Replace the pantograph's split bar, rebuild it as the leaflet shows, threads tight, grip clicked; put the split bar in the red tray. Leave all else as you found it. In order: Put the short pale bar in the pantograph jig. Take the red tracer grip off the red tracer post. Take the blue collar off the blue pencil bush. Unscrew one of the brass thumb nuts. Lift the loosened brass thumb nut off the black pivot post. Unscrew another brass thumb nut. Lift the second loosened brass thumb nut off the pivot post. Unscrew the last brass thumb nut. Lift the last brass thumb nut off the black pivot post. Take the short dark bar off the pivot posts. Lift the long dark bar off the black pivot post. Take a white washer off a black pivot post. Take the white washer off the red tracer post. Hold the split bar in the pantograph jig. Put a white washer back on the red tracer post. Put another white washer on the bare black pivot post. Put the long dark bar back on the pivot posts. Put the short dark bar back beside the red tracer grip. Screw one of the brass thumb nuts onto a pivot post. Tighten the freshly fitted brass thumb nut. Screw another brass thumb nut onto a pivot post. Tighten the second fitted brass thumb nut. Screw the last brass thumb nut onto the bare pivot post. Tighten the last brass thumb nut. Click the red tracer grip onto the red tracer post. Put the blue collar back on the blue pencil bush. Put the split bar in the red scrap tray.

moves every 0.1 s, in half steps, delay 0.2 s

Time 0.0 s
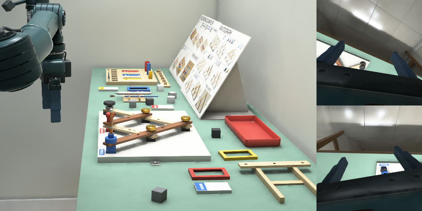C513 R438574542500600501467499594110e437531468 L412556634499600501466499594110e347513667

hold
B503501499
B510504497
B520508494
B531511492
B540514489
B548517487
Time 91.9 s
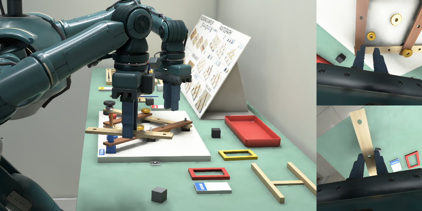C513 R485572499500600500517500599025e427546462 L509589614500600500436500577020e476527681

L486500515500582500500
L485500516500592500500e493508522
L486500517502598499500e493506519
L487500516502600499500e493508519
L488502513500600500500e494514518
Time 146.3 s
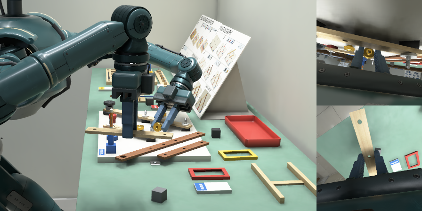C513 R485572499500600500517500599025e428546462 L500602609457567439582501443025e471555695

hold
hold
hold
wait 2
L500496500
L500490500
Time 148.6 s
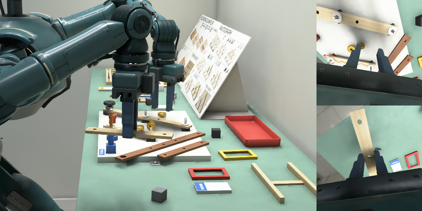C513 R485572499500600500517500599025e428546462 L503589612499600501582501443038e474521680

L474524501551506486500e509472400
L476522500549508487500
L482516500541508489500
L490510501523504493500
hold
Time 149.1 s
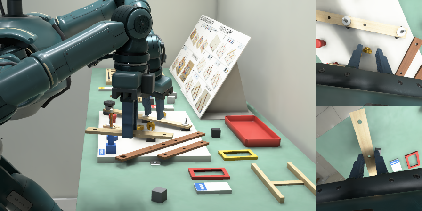C513 R485572499500600500517500599025e428547462 L497594613511592539580515442033e476515659

hold
hold
L500510500
L500518500
L500522500
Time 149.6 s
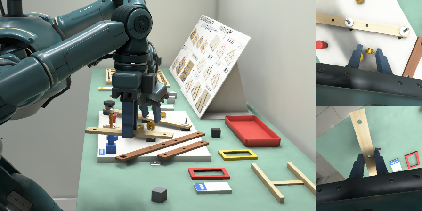C513 R485572499500600500517500599025e428547462 L496595613515587548580518442033e477515653

L501520502
L498518501
L500512500
L500506500
hold
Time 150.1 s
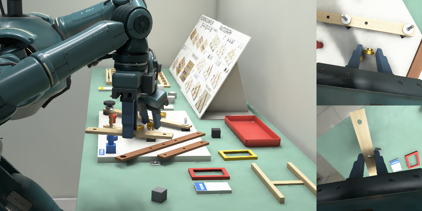C513 R485572499500600500517500599025e428547462 L496600613514587548580518442033e478518653

hold
hold
L500500500500500500485
hold
hold
hold
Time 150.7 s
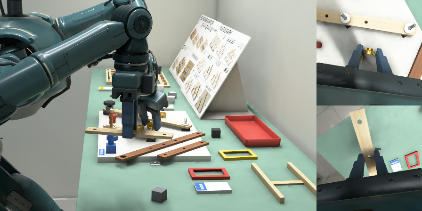C513 R485572499500600500517500599025e428547462 L496601613514587548580518442028e478518653

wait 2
L500492500500500500504
L500480500
L502474499497500500500
L502478499493498504500
L502486499482496510500e496494535
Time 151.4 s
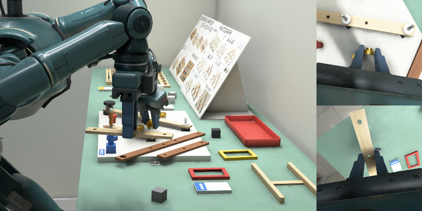C513 R485572499500600500517500599025e428547462 L496599613515587547580518442025e478517653

L504490499472494516500
L504490499463494518500
L506494498456492522500
L506496498453492525500
L507498496448492529500
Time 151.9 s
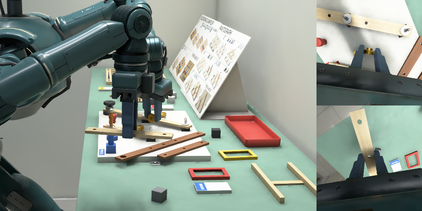C513 R485572499500600500517500599025e428547462 L497595612504596529580515442025e477518665

L507500496447492530500e488556581
L507502496447494527500e486558570
L506502495447494527500e485562560
L506506495448496526500
L506508498454496523500
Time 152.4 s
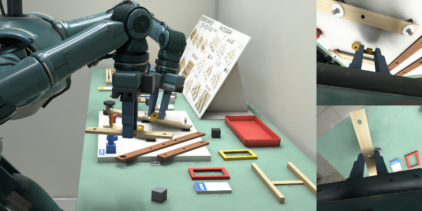C513 R485572499500600500517500599025e427546462 L498595611478596481581508442025e475531687

L504508499460498521500
L503510497469498516500
L503514497478498511500
L502518499487500506500
L500526500
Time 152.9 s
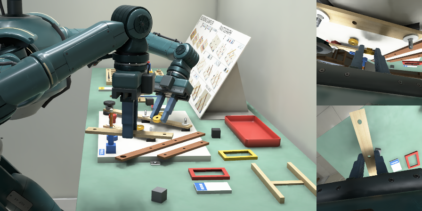C513 R485572499500600500517500599025e427546462 L499597610461574446582502443025e471548696

L499524498
hold
L500502500
hold
hold
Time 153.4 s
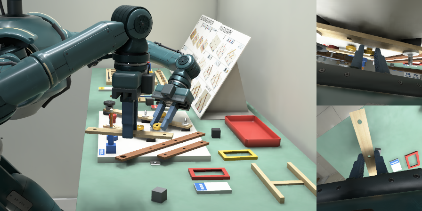C513 R485572499500600500517500599025e427546462 L499602610459570441582500443025e471554697

L500502500
L500504500498500501500
hold
L500502500
hold
hold
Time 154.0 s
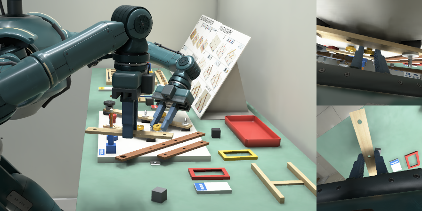C513 R485572499500600500517500599025e427546462 L499603610459569441582500443025e471554696

L500502500500500500510
hold
hold
hold
hold
hold
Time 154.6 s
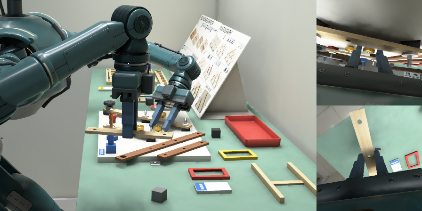C513 R485572499500600500517500599025e427546462 L500603610459569441582500443035e471554696

L497500500
L497494500
L498482501e503486497
Re500500500 L500464500e501476502
L502452499502500499500e501470502
L499462493507500496500
L497476484515500490500
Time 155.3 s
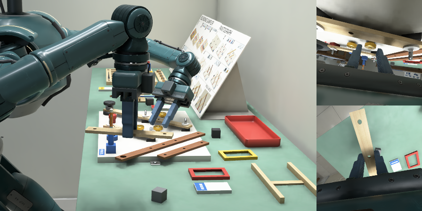C513 R485572499500600500517500599025e427546462 L499598610459569441582500443035e471551697

L495488475523500483500
L495486470530500480500
L493484464535500476500
L491486458538500473500
L489486457538500473500
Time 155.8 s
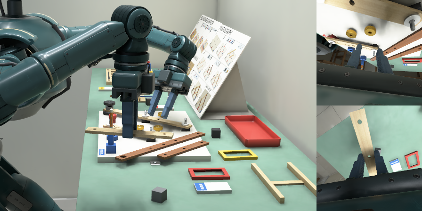C513 R485572499500600500517500599025e428547462 L499592605467582453582501443035e473541692

L491488458539500475500e514428417
L490490461537500476500e508432414
L493492464533500477500e502444416
L494496471524500482500e498462433
L495498478518500487500
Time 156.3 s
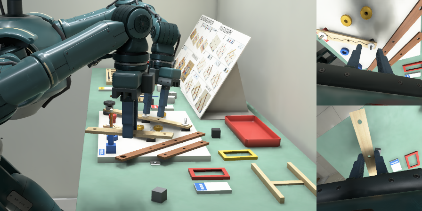C513 R485572499500600500517500599025e428546462 L496588594490599487582501443035e478522672

L497504490510500494500
L500508497
L500506500
hold
hold
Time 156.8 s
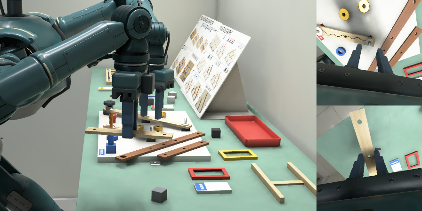C513 R485572499500600500517500599025e427546462 L495589590500600501582501443035e477517660

L500500500
L500502500
L500514500
L500526500
L500538500
L501546502
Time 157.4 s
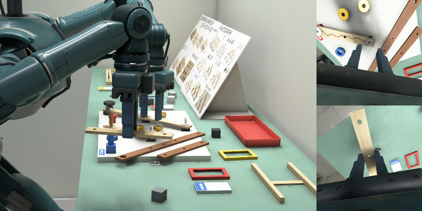C513 R485572499500600500517500599025e427546462 L495590590500600501582501443035e478518660

L501540502
L500528500e503508497
hold
hold
L500500500
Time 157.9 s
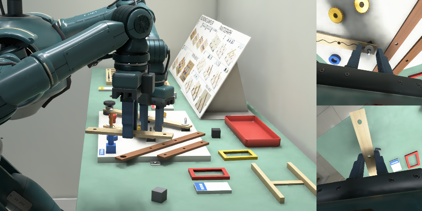C513 R485572499500600500517500599025e427546462 L495600590500600501582501443035e480522659

hold
L500500500500500500481
hold
hold
hold
L500498500
